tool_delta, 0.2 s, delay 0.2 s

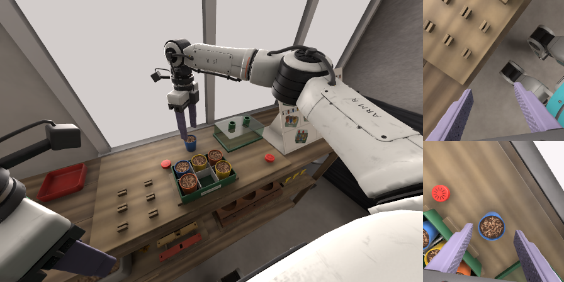R -87 332 440, 0 100 -1, 33 1 94, 70. L -205 295 50, 0 100 0, 94 0 -33, 70. Base. Camera 1245, 0 66 75, 100 0 0

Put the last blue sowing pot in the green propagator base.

R500499511499500500500 B500500500
